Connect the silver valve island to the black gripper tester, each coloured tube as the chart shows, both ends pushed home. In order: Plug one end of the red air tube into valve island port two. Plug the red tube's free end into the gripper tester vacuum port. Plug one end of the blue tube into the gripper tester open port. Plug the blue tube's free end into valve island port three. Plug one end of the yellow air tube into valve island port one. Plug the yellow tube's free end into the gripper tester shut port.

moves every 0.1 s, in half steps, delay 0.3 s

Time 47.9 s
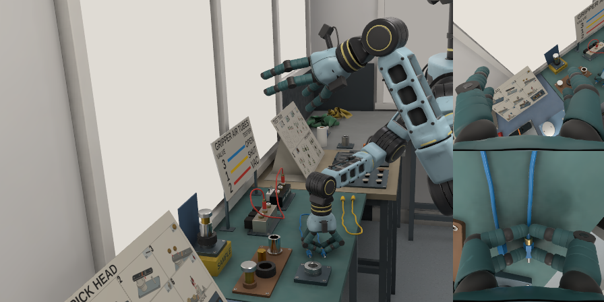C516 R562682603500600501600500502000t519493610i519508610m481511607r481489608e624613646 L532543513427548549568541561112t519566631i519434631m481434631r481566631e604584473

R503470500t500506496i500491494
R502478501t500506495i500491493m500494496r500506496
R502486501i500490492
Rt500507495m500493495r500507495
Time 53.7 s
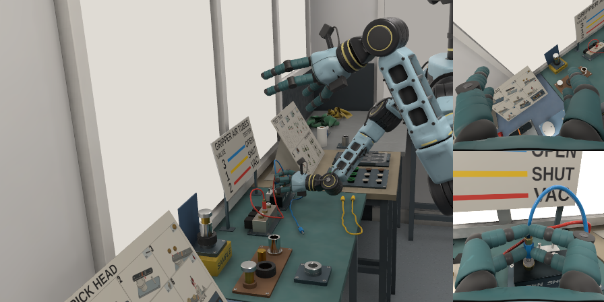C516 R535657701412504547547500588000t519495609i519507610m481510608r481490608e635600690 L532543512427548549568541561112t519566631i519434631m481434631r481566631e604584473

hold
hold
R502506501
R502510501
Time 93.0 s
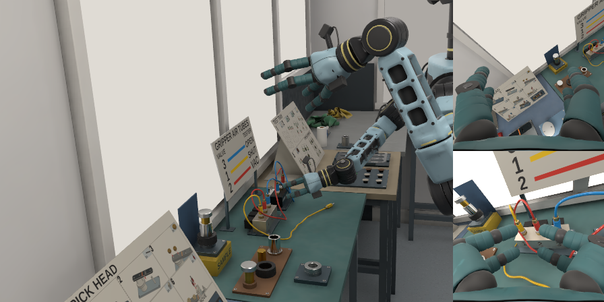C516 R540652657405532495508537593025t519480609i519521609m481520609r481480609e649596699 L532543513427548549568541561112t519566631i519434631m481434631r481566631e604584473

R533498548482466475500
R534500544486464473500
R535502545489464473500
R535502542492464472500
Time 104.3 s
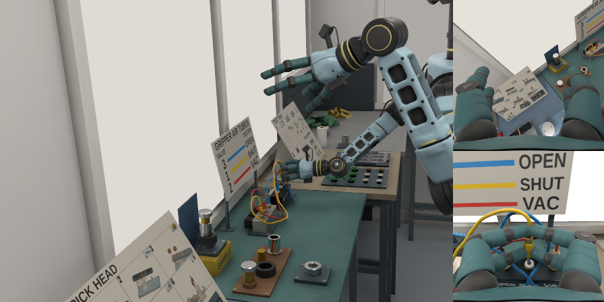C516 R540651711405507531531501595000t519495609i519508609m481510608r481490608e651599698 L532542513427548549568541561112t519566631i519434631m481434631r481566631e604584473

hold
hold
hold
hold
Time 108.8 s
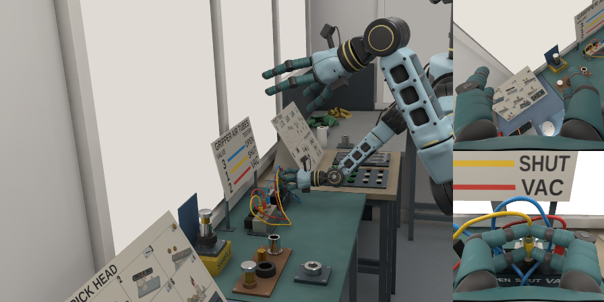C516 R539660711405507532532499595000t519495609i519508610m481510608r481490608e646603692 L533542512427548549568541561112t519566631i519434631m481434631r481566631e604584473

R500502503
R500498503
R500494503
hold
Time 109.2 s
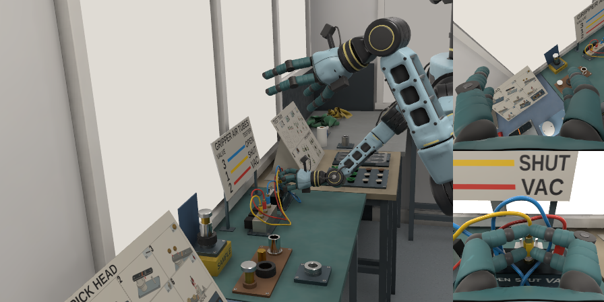C516 R539660711405508532532499595000t519495609i519508609m481510608r481490608e646603693 L533542512427548549568541561112t519566631i519434631m481434631r481566631e604584473

hold
hold
hold
R502498501t500503496i500492493m500494495r500506495
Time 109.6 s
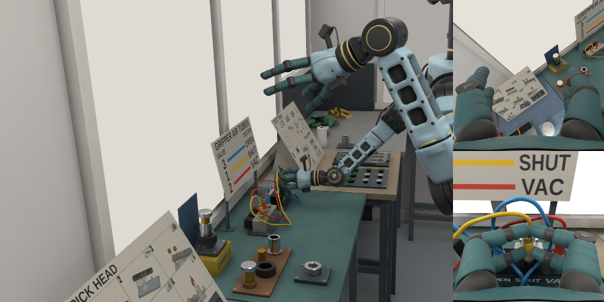C516 R539660711405508532532499595000t519495609i519508609m481510608r481490608e647603693 L532542513427548549568541561112t519566631i519434631m481434631r481566631e604584473

Rt500493499i500504498m500503499r500497499
Rt500488500i500512500m500510501r500491501
R504500501t500488500i500514500m500511501r500490501
R508500499t500489501m500511502r500489502
R518498494t500495500i500505500m500508501r500492501
R528494492m500506500r500494500
R540488487m500504500r500499500
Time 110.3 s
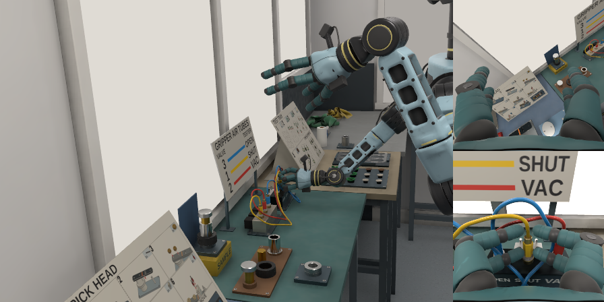C516 R539660711405508532532499595018t519483609i519517609m481517609r481483609e647603693 L532542513427548549568541561112t519566631i519434631m481434631r481566631e604584473

R546486486497500500500r500502500
R543482489489500501500m500501500r500503500
R532482496479498500500m500498500
R523480501467498499500m500496500
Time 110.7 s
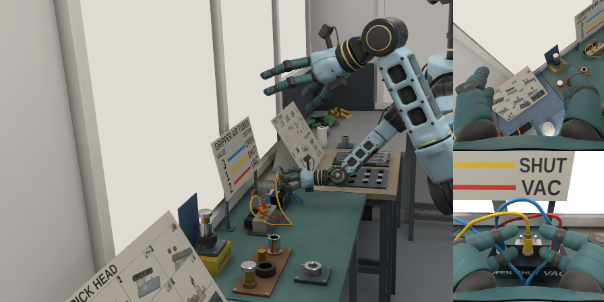C516 R544659710406508532532499595024t519480609i519520609m481524609r481477609e653601696 L532542513427548549568541561112t519566631i519434631m481434631r481566631e604584473

R515480507460498498500
R509480508456498497500
R504480511456496497500
R499482510454494495500
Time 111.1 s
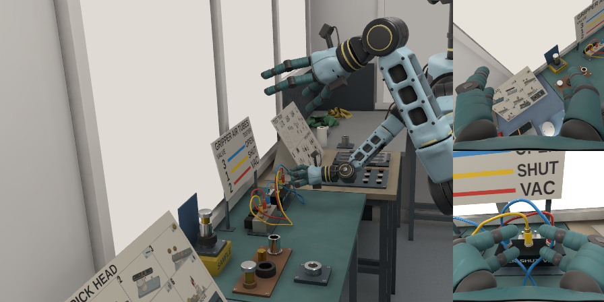C516 R549656709406513530532511594024t519480609i519520609m481522609r481479609e658597701 L532542513427548549568541561112t519566631i519434631m481434631r481566631e604584473

R498484506457492492500
R497486497459488486500
R499486489466486482500
R506490474480486478500
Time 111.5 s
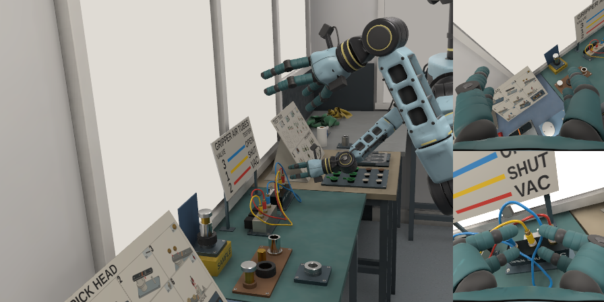C516 R550653710405523523530535589024t519480609i519520609m481521609r481479609e661592704 L532542513427548549568541561112t519566631i519434631m481434631r481566631e604584473

R514494462495488475500
R523496454509490474500
R531498450518492476500
R539500447525494477500
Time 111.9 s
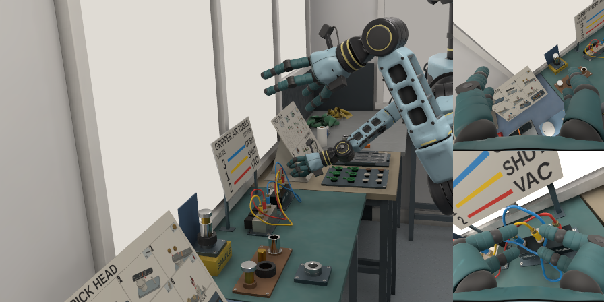C516 R550652708408536511529548583024t519480609i519520609m481520609r481479609e663586707 L532542513427548549568541561112t519566631i519434631m481434631r481566631e604584473

R546502445531496476500
R556502440533498476500
R563500441536498476500
R565496445534500479500
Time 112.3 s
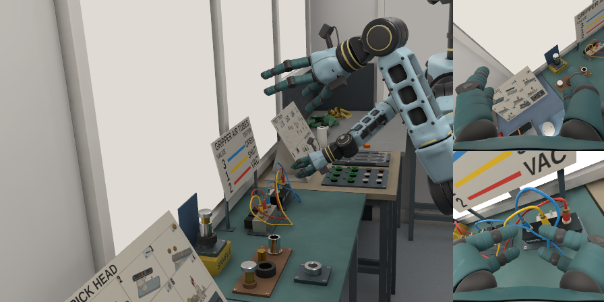C516 R555651699413548512531534589024t519480609i519520609m481520609r481479609e663580709 L532542513427548549568541561112t519566631i519434631m481434631r481566631e604584473

R560492454531500482500
R550492466524500487500
R539492478518500491500
R525494489
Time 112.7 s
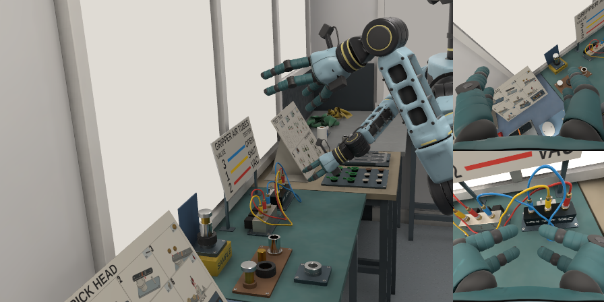C516 R564652690419555520533514593024t519480609i519520609m481520609r481479609e663578710 L532542513427548549568541561112t519566631i519434631m481434631r481566631e604584473

hold
hold
hold
hold
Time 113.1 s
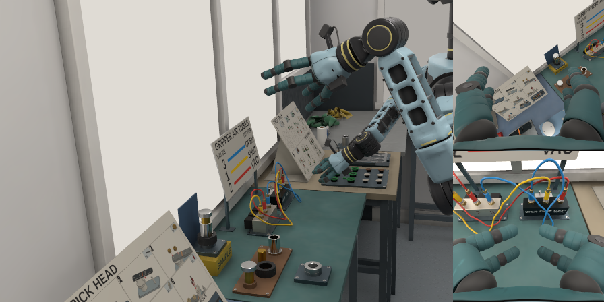C516 R571650686423557527533501594024t519480609i519520609m481520609r481479609e665577710 L532542513427548549568541561112t519566631i519434631m481434631r481566631e604584473

hold
hold
hold
hold
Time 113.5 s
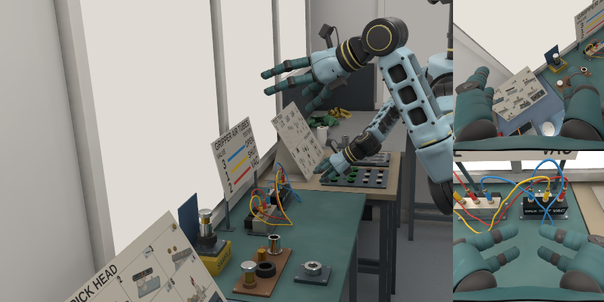C516 R572650685423557527534500594024t519480609i519520609m481520609r481479609e665577710 L532542513427548549568541561112t519566631i519434631m481434631r481566631e604584473

hold
hold
hold
hold
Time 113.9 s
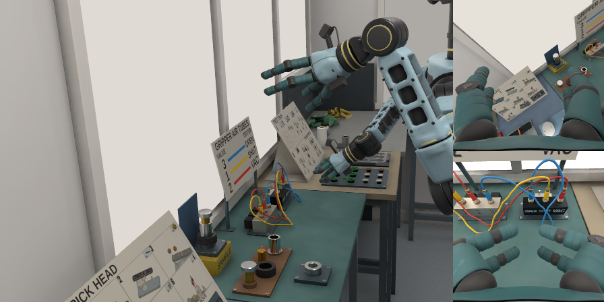C516 R572650685423557527534500594024t519480609i519520609m481520609r481479609e665577710 L532542513427548549568541561112t519566631i519434631m481434631r481566631e604584473

done
